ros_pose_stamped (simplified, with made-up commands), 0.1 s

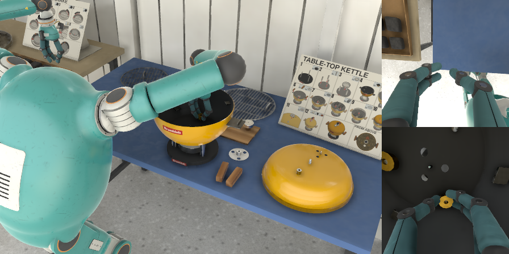R 472 -266 122, 1 0 -100, 32 95 0, 15, tips 0 -18 145, 12 9 145, -12 19 146. L 369 368 252, 1 -1 -100, 2 -100 1, 14, tips 0 16 145, 12 -15 146, -12 -15 146. Base. Camera -687 -912 987, 71 42 -57, 51 -86 -1
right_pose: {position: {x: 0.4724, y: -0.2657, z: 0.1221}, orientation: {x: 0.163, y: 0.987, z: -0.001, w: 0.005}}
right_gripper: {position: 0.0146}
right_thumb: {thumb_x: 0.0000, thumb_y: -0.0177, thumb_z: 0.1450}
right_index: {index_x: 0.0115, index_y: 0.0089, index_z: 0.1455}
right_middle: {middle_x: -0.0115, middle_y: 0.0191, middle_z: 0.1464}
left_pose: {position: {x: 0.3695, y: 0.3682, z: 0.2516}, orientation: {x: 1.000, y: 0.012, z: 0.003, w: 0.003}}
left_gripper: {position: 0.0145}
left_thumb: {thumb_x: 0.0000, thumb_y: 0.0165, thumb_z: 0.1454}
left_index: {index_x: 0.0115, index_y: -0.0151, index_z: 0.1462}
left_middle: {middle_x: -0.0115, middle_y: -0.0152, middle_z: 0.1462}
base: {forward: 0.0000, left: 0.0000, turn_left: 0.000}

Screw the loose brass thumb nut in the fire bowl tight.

right_pose: {position: {x: 0.4759, y: -0.2640, z: 0.1221}, orientation: {x: 0.208, y: 0.978, z: 0.000, w: 0.010}}
right_gripper: {position: 0.0002}
right_thumb: {thumb_x: 0.0000, thumb_y: -0.0033, thumb_z: 0.1396}
right_index: {index_x: 0.0115, index_y: 0.0027, index_z: 0.1427}
right_middle: {middle_x: -0.0115, middle_y: 0.0077, middle_z: 0.1428}
left_pose: {position: {x: 0.3702, y: 0.3684, z: 0.2512}, orientation: {x: 1.000, y: 0.012, z: 0.002, w: 0.003}}
left_gripper: {position: 0.0146}
left_thumb: {thumb_x: 0.0000, thumb_y: 0.0167, thumb_z: 0.1454}
left_index: {index_x: 0.0115, index_y: -0.0148, index_z: 0.1464}
left_middle: {middle_x: -0.0115, middle_y: -0.0157, middle_z: 0.1464}
base: {forward: -0.0001, left: -0.0001, turn_left: 0.000}
